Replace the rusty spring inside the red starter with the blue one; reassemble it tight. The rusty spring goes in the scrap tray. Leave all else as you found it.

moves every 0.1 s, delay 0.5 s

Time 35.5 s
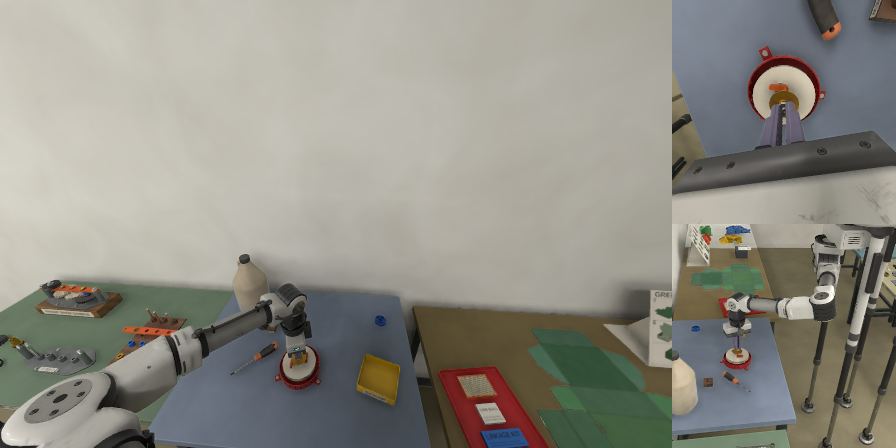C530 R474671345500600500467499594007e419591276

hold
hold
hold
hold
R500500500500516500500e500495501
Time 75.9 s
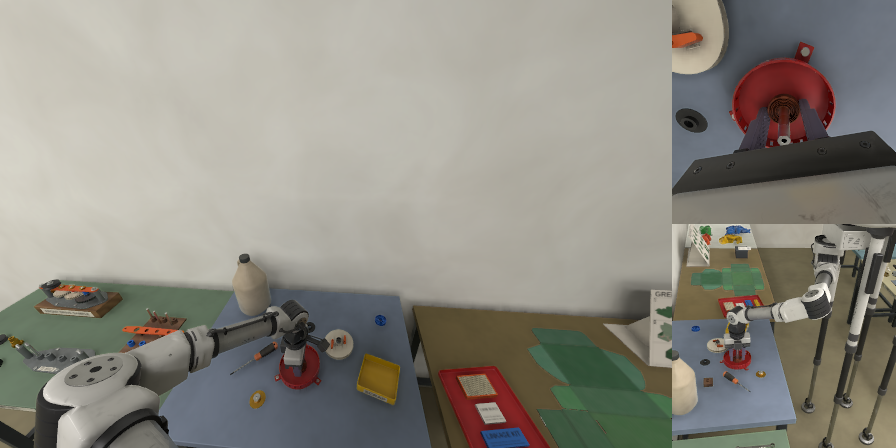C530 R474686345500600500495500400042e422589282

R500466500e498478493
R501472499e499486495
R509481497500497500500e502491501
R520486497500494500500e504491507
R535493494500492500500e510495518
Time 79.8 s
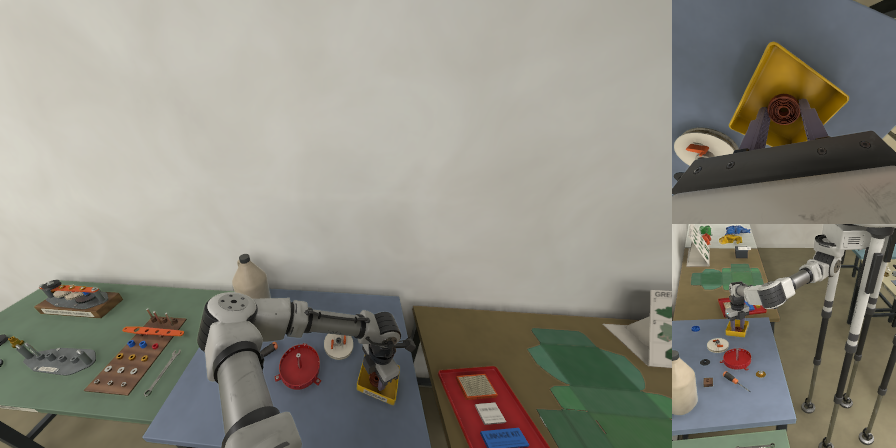C530 R533687336500600500542500409042e452594315

hold
R500502500
R500500500
hold
hold
R500500499500500500510
R500500500500500500509
R500500500
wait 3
R500493500
R500481500
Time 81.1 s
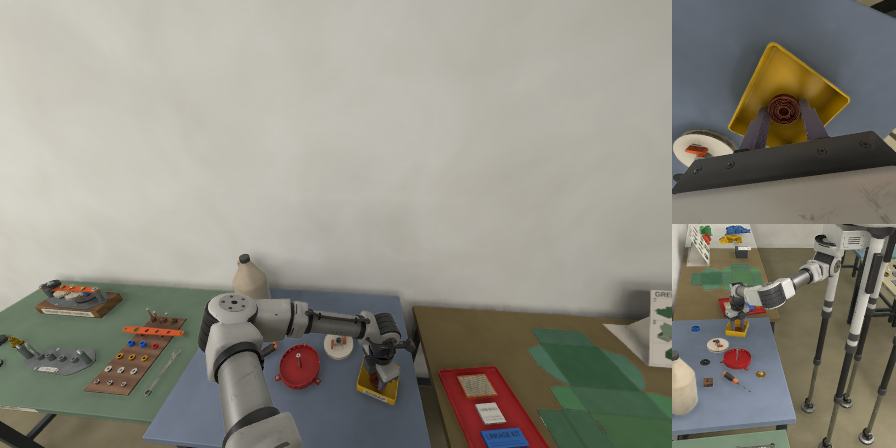C530 R533687336500600500542500409042e452595315

R500470501500501500506
R500463503500503500500e497477499
R502469516500506500500e502480503
R506483536500509500500e511490508
R510496552500511500500e521500514
R511501557500513500500e527504516
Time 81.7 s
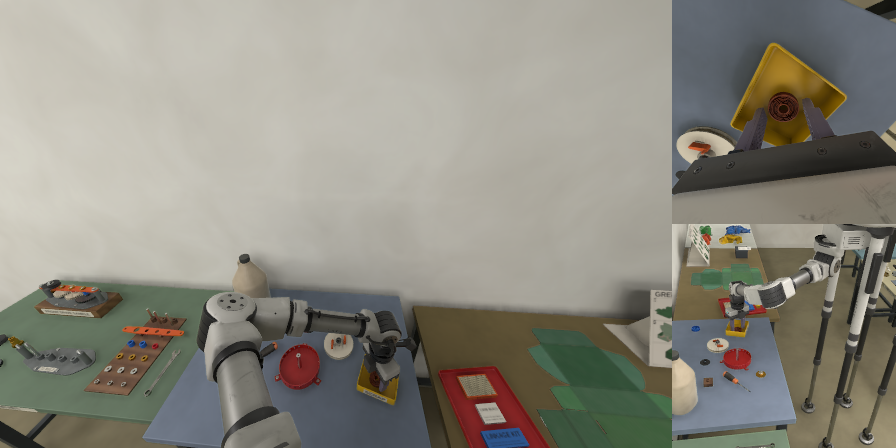C530 R533686336500600500542500409051e451593315

R511501558500513500500e527507515
R511500557500513500500e530508515
R511502556500512500500e533510515
R511504555501513500500e535511514
R509511547501512500500e534513512
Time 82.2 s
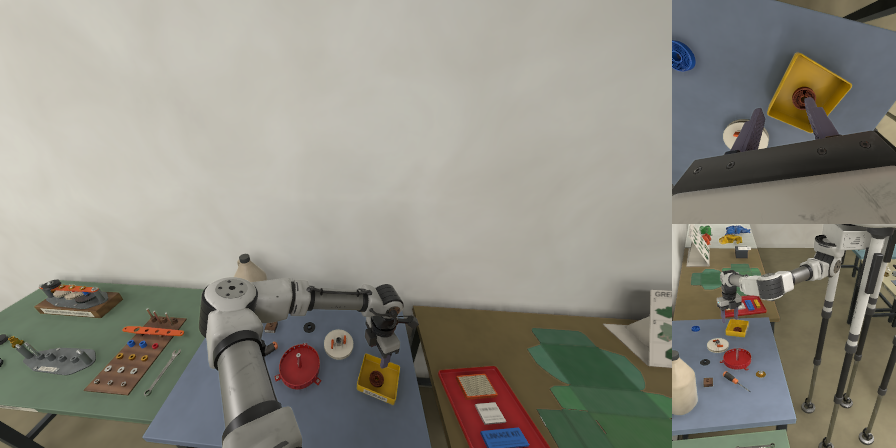C530 R535672345500600500533500406057e455586317

R506519534501511500500e528513508
R503524518500509500500
R501521508501507500500
R500514503
hold
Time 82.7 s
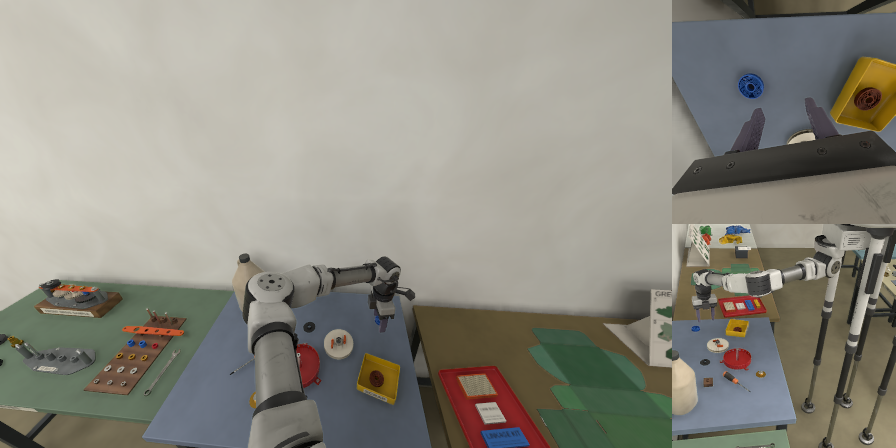C530 R541673377500600499509499400057e471590325

R500502500500500500500
hold
hold
hold
hold
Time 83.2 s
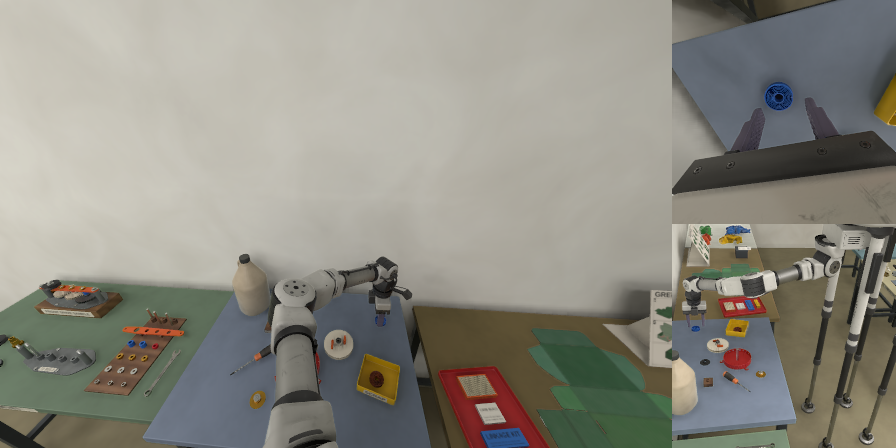C530 R543682387500600500495500400057e479597327

hold
R504506502
R508512503
R507515503
R503512501
R500507500
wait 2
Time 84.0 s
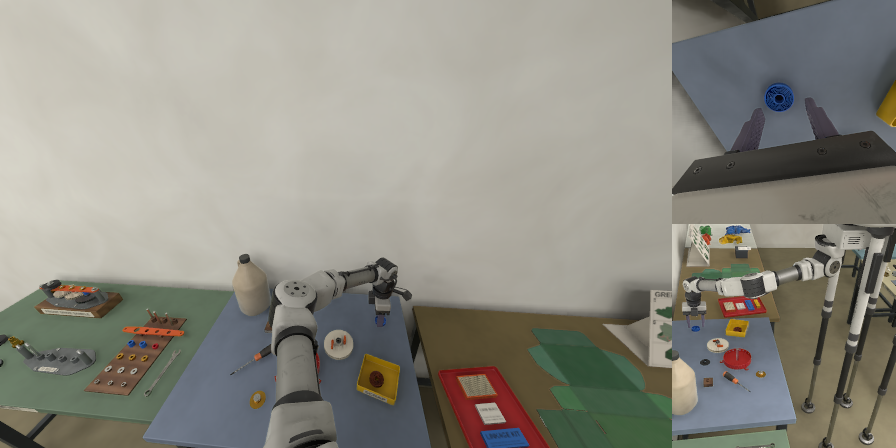C530 R543683387500600500495500400057e480598327

R500500500500500500460
R500500500500500500460
R500500500500500500460
hold
R500500500500500500460
R500500500500500500490
R500498500500500500490
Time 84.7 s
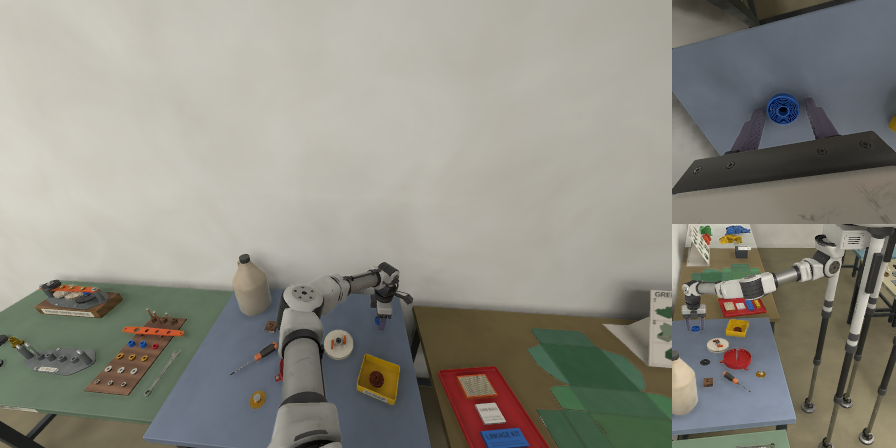C530 R545688388500600500495500400057e483601327

R500490500500500500490
R500480500
R500469500e492481500
R498463499e492477501
R491462495e485476499
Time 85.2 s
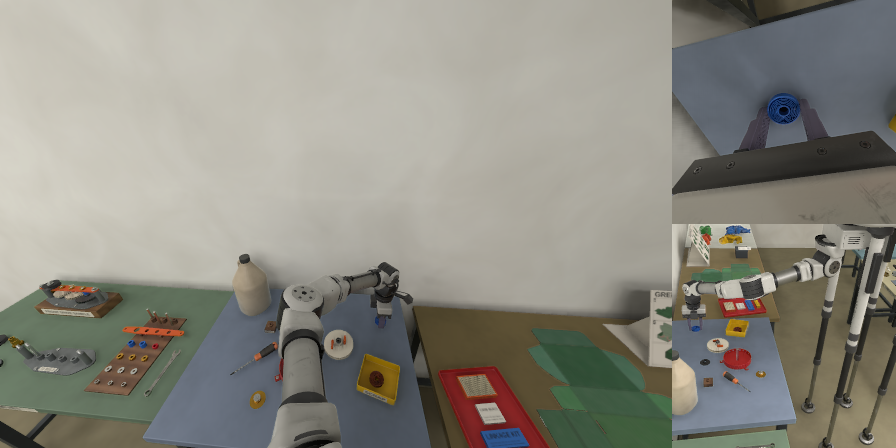C530 R545688388500600500495500400042e483601327

R482467489
R468479482
R459490476e453488482
R453497472e450490478
R452499471e452492475
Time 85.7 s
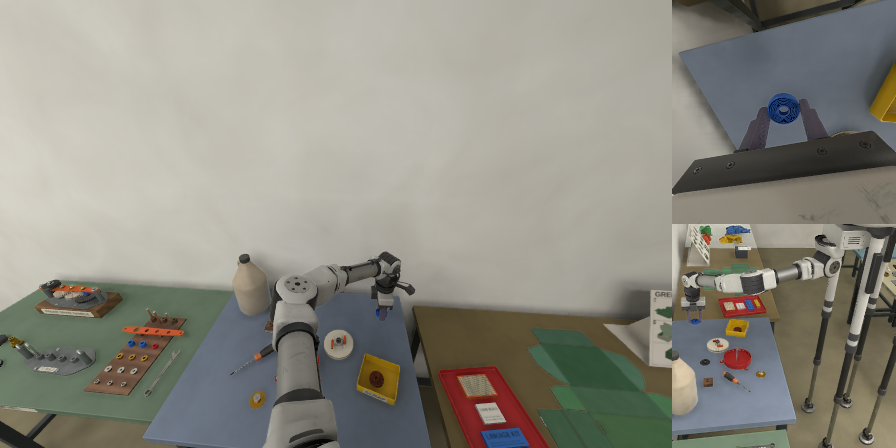C530 R544675387500600500495500400042e480595328

R451499471
R452500471e457493470
R452500471e460491468
R452499471500500500500e460491464
R452499471e463491462
